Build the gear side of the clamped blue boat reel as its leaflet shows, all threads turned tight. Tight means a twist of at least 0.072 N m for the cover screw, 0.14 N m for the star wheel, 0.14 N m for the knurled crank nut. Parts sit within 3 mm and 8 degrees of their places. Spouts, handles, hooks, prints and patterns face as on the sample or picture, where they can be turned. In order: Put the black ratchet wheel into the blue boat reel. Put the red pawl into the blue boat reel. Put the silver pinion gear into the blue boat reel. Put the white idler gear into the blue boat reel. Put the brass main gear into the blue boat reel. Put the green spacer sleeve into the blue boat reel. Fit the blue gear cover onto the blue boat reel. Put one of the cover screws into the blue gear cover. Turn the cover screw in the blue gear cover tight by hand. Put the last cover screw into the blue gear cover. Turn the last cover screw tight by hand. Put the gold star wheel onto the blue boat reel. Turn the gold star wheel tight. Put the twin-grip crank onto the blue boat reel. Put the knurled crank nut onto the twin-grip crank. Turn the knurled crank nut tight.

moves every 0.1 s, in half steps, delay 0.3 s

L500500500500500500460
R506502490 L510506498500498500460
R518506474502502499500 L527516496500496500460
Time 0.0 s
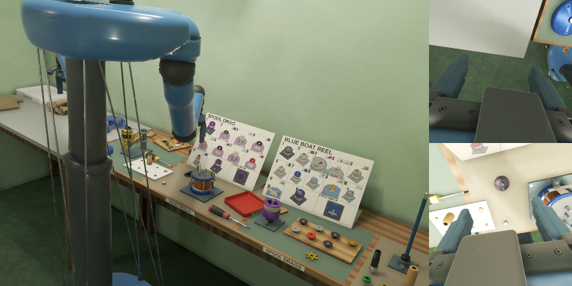C522 R490672686500600500577500437093e482635609 L310650753500600500578500437094e352610688

R531510454505506497500 L548530493500494500460
R543514437505508497500 L566540491500492500463
R548518428506508499500 L577546490500490500500
R548518428506508499500 L579548489500488500500
R548518428505508497500 L577550490500488500500
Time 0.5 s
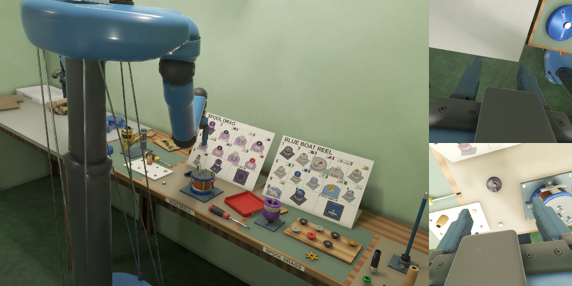C522 R495674678501600503576501435093e483638603 L318655752500600500580500440048e355615686

R548518428505508497500 L577552490500488500500
R546516429505508497500 L577552490500488500500
R545516428505506497500 L578550492500490500500
R544516426504508498500 L578550492500490500500
R542514425501508497500 L579550489499488498500
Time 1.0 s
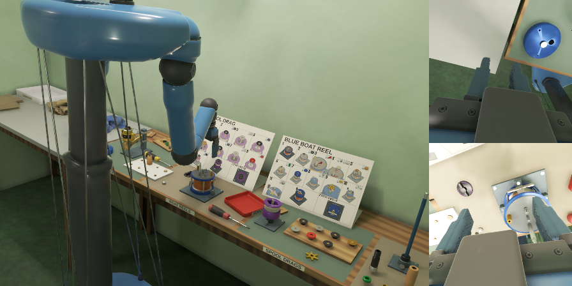C522 R508679658503600509570504429093e485648583 L339669749500600500586500449033e369629679

R539512424499508498500 L577548490499488498500
R537510420499508498500 L575548491500490500500
R535510419497508499500 L563542492500492500500
R535508419496508500500 L544530495502494499500
R535508419496506500500 L525516497502496499500
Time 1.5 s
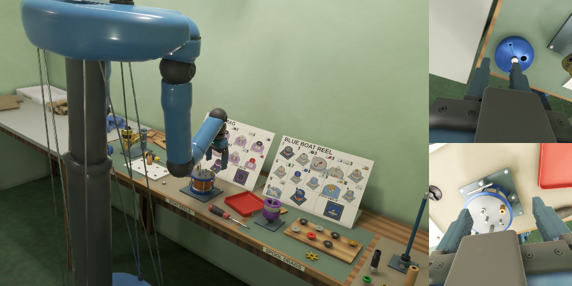C522 R520683637505599511565505424093e483652566 L361683747500600500591500459033e380638671

R535508419497506499500 L510506498
R535508419497508499500
R534508417496508500500
R534508417496508500500
R535508419496508500500
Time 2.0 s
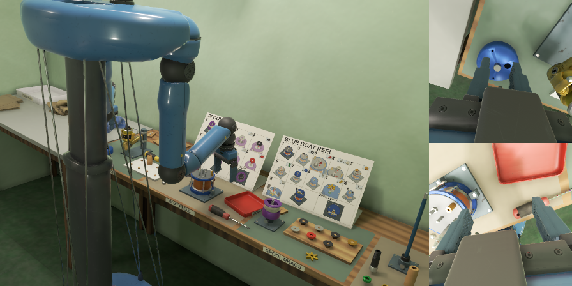C522 R529685614506599508560503420093e476653554 L370689745500600500593500463033e385641667

R536508421496508500500
R536508421496508500500
R533510425495506503500
R532510427493506503500
R532508436494504505500
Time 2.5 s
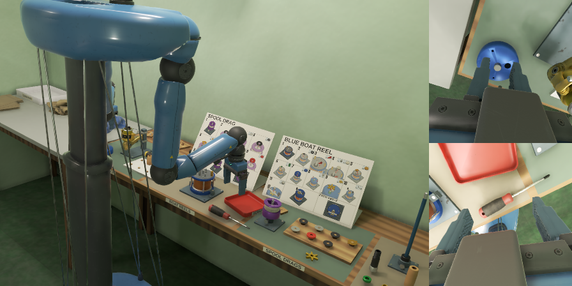C522 R539688592505600505553501416093e470652550 L370689745500600500593500463033e385641667

R527508450494504507500
R518506467
hold
R501500497498500501500
hold
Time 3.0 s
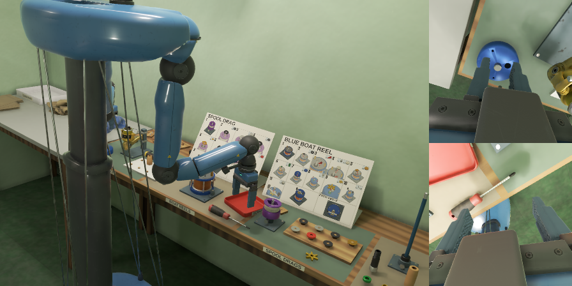C522 R546690574501600501550500413093e471653553 L370689745500600500593500463033e385641667

hold
B500502498
B499508491
B499517482
B498525474
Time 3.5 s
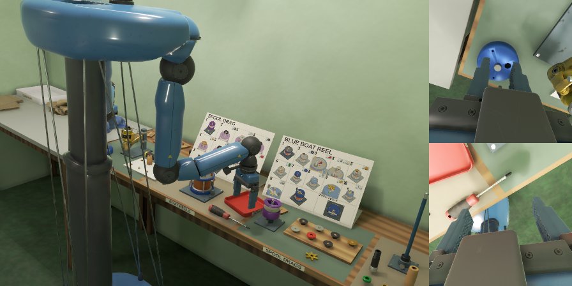C522 R546690574500600500549500413093e472653553 L370689745500600500593500463033e385641667

B498532467
B497538461
B497543455
B498546451
B498549448
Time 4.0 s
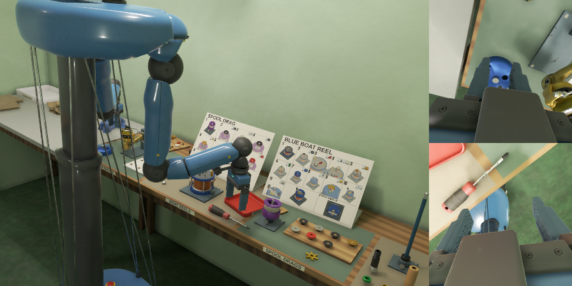C522 R536690569500600500541500409093e462653555 L376689757500600501589500454033e384641676

B498550447
B498550447
B498548448
B498546451
B498541456
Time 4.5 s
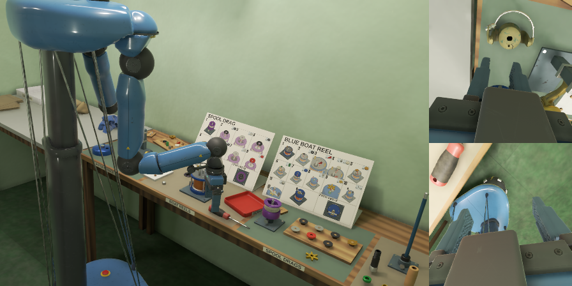C522 R512690564500600500523500403093e438653565 L392689779500600500578500438033e384641698

B498536461
B498530467
B498524474
B498516483
B499508492
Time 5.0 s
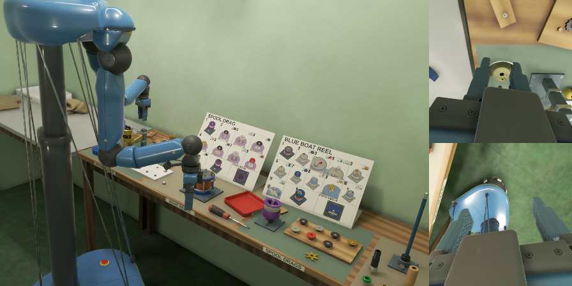C522 R491690564500600500505500400093e417653577 L410689796500600500566500425033e388641718

hold
hold
hold
hold
hold
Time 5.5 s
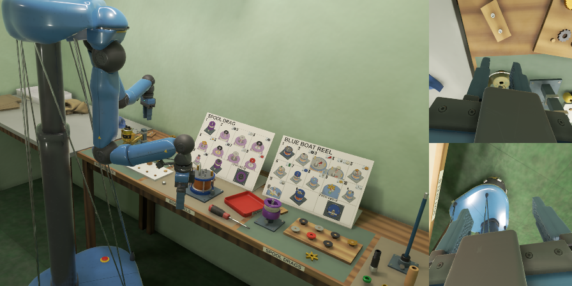C522 R486690564500600500501500400093e411653582 L415689800500600500563500422033e390641724

L500502500
L514500491500498500500
L531496481500496500500
L552494469500494500500
L567494459500490500500
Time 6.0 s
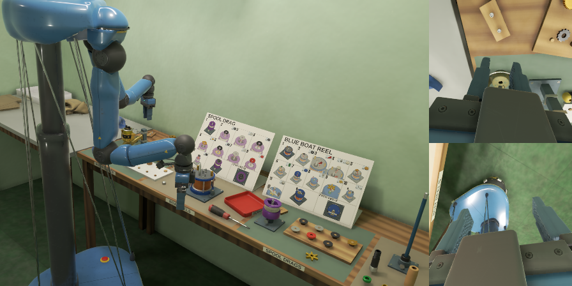C522 R486690564500600500501500400093e411653582 L415689800500600500563500422033e390641724

L575494453500490500500
L577496452500490500500
L576504455499488498500
L569514458499488498500
L551534467498488501500
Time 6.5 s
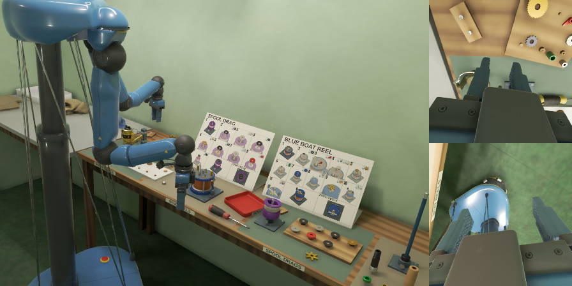C522 R486690564500600500501500400093e411653582 L430688790500600501568501427033e395642719

L533550480498488501500
L515548490499492498500
L505536497501496497500
L500518500
hold
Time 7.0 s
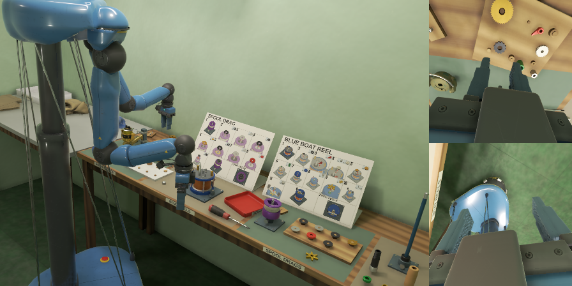C522 R486690564500600500501500400093e411653582 L446696780499600500577500436033e400642716

hold
L500500500
L500502500500502500500
L500504500500512500500
L498508501500528500500
L498514501500548500500
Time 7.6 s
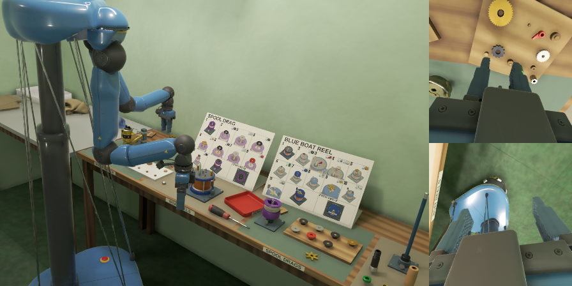C522 R486690564500600500501500400093e411653582 L446700780500600500577500437033e400643715

L496522502500560500500
L496534500500552500500
L498544501500538500500
L500540500500522500500
L500530500
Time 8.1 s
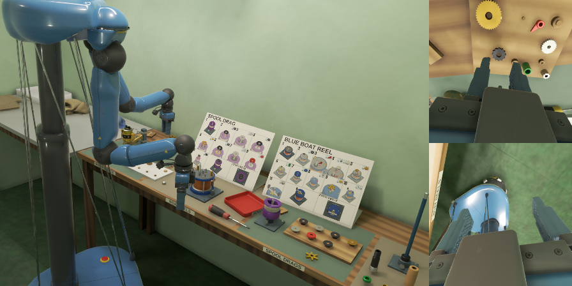C522 R486690564500600500501500400093e411653582 L446703780500600500552500415033e400643715

L500516500
hold
hold
hold
hold
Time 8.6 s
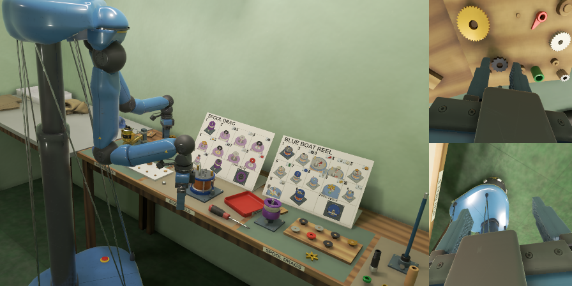C522 R486690564500600500501500400093e411653582 L446713781500600500535500406033e400642716

hold
L500508500
L499516498
L499518498
L500516500
hold
L500502500
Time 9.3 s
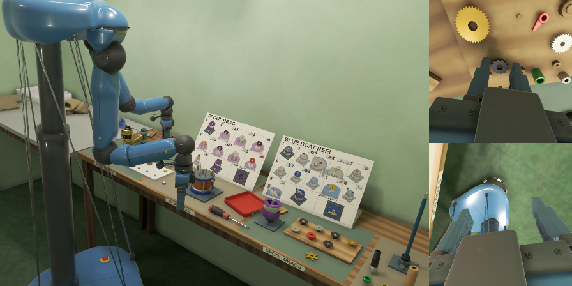C522 R486690564500600500501500400093e411653582 L446714780500600500536500407033e400642716

L500500500500500500467
hold
hold
hold
hold
hold
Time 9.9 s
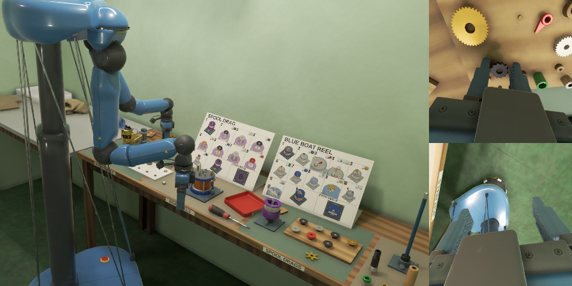C522 R486690564500600500501500400093e411653582 L446717780500600500536500407032e401642716

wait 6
L499484498
L499466498
L500448500
L500434500
L500426500
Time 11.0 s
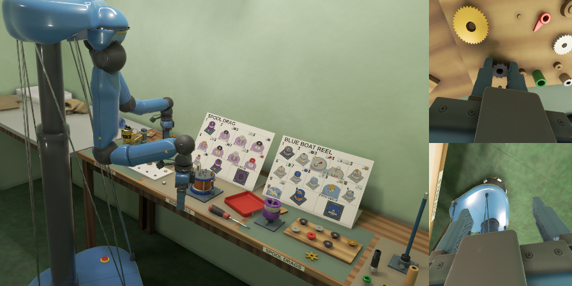C522 R486690564500600500501500400093e411653582 L446714780500600500536500407025e400642716

L501426497
L505426491498506501500
L510428480498514501500
L522444454500532500500
L533464429500550500500
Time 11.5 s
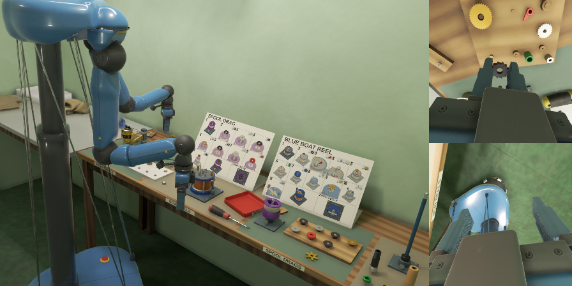C522 R486690564500600500501500400093e411653582 L446695780500600500535500406025e400643715

L540480412500560500500
L543492404500564500500
L545498403498564501500
L546498405498566501500
L546498405500566500500
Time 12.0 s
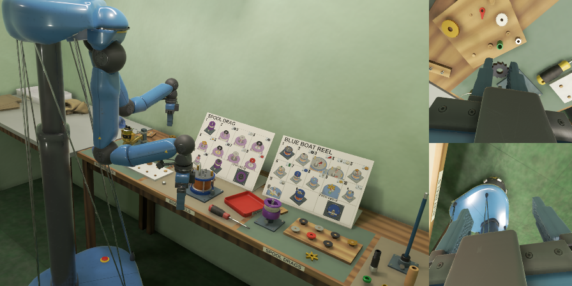C522 R486690564500600500501500400093e411653582 L454684763500600500494500400025e400645708

L543498404499564498500
L545498403497566499500
L545498403498566501500
L545498403500564500500
L544496406499564498500
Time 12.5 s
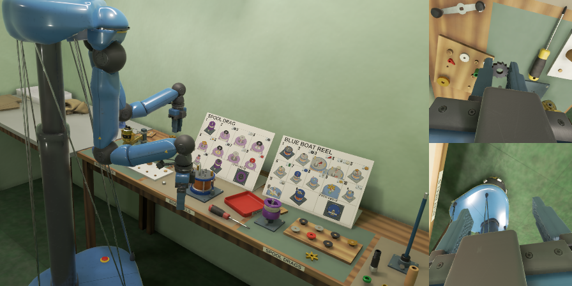C522 R486690564500600500501500400093e411653582 L466683736500600500436500423025e400648697

L544496406497566499500
L545496403498566501500
L543494404500564500500
L543492404499566498500
L540492403497566499500
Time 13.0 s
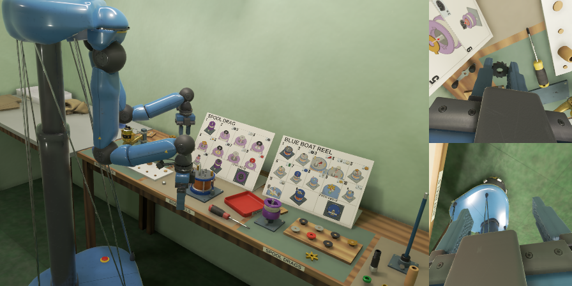C522 R486690564500600500501500400093e411653582 L477683711500600500404500471025e404648689

L538490402498566501500
L535484401499566498500
L532482400499564498500
L528480400500564500500
L524478402498564501500
